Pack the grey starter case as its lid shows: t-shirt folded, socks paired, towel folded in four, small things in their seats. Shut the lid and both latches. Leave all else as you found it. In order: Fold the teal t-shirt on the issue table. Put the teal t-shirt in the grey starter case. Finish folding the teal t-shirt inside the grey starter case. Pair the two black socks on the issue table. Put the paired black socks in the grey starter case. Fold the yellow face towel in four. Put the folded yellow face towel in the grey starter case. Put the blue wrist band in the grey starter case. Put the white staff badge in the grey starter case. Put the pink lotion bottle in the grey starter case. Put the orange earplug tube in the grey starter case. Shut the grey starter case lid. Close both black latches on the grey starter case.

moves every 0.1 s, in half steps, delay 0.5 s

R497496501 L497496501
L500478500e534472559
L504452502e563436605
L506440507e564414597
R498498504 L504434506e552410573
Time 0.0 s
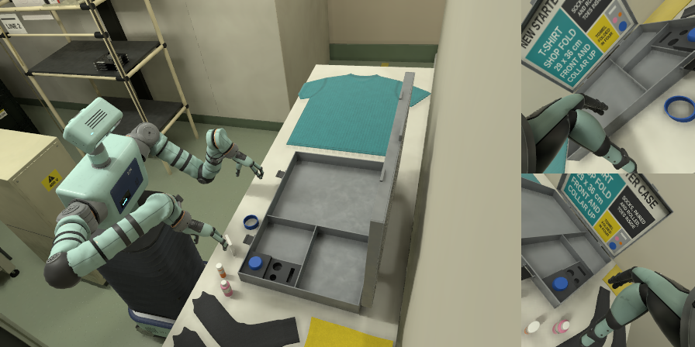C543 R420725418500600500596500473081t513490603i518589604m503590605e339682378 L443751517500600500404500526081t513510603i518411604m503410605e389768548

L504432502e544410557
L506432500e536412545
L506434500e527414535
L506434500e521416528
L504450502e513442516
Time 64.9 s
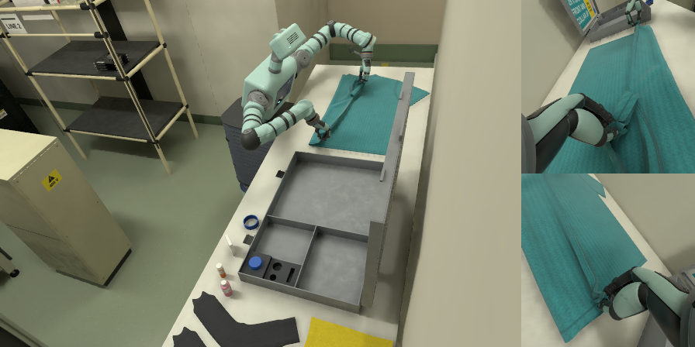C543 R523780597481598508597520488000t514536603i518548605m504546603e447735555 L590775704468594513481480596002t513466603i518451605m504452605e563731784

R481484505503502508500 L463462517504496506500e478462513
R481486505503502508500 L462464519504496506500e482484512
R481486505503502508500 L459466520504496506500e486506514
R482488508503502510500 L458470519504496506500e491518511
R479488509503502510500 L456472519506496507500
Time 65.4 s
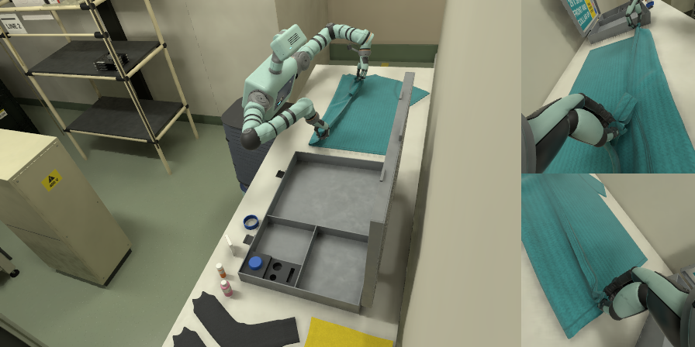C543 R522778598478597509597523488000t514536603i518548605m504546603e447735555 L587771706467593514479479595002t513466603i518451605m504452605e563735785

R477490508503502510500 L453474520506496507500
R475492509502504512500 L450480521506496507500
R475494509504504512500 L452484522506496507500
R475496509504502512500 L452492522506494507500
R473500508504502512500 L450498521506494507500
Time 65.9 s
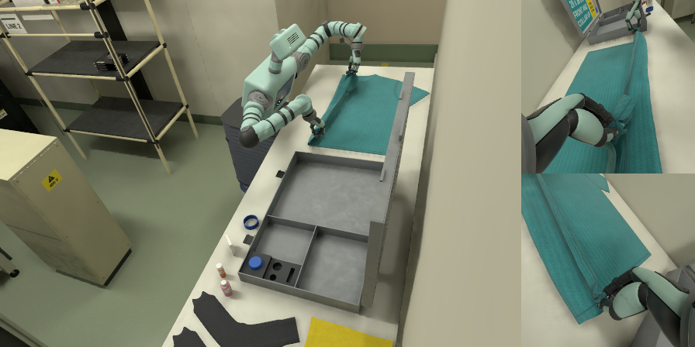C543 R517775599470595512594531487000t514536603i518548605m504546603e446732555 L576762710462591515476474594002t513466603i518451605m504452605e558733789

R472502510504502512500 L450500521507496509500e481506514
R472504510502504512500 L450502521507496509500e463472522
R471506512502504512500 L449504520506496507500e453456524
R469508511504502512500 L450506516506498507500e457458521
R472510510504502512500 L454510518506498507500e458464519
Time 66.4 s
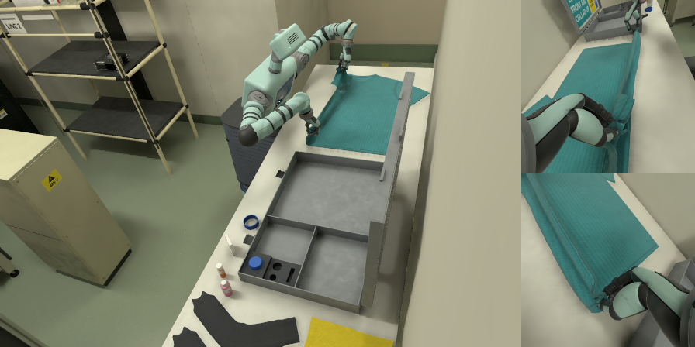C543 R510774602461591516590541485000t514536603i518548605m504546603e445730556 L564759716456588517472468591001t513465603i518451605m504452605e555740793

R472514510504504512500 L455514521506496507500e460480518
R471514512504504512500 L456516519505496509500e468494515
R474512511502502512500 L456518517505496509500e473502513
R479510509501502509500 L466516514505498504500e479502509
R485506505501502507500 L478510511503498503500
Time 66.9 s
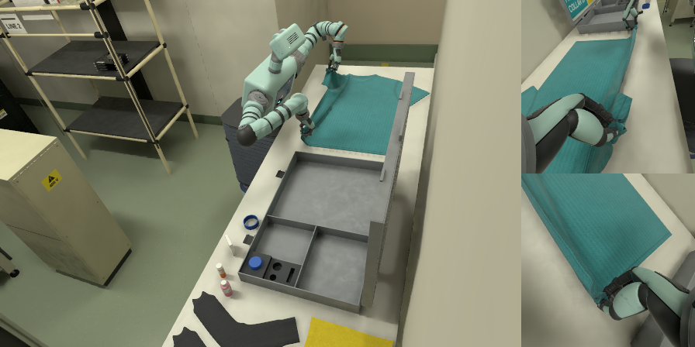C543 R502776605451585520584552484000t514536603i518548605m504546603e443730556 L550760722450584521471462588001t513466603i518451605m504452605e544736799

R493502501 L488502504
R497500501 L496498500
R497498501
hold
hold
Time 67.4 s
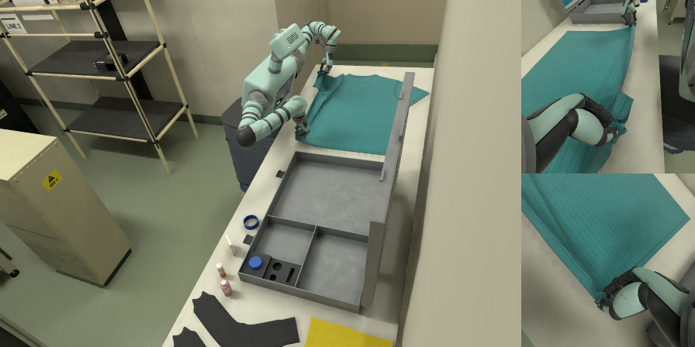C543 R495780608444579523578560483000t514536603i518548605m504546603e443731556 L540765726445580523470456585001t513466603i518451605m504452605e535734804

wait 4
L499496502
R501496498499500497500 L505492498501502498500
R505492498 L516488493499502497500
R510490496499500497500 L527486487497502497500
R513490495498500495500 L534484486496502494500
R513490495498500495500 L536486485494502493500
